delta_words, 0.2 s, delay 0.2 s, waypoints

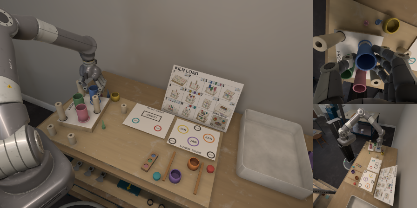R -309 744 905, -1 100 0, 99 1 -12, 48, tips 0 -34 176, 30 26 177, 0 37 179, -30 26 177. Base. Camera 1711, 5 67 74, 100 -8 0

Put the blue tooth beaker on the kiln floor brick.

R down 8 tipaway 0 close 15t500505499i500500500m500489498r500501500 B500500500
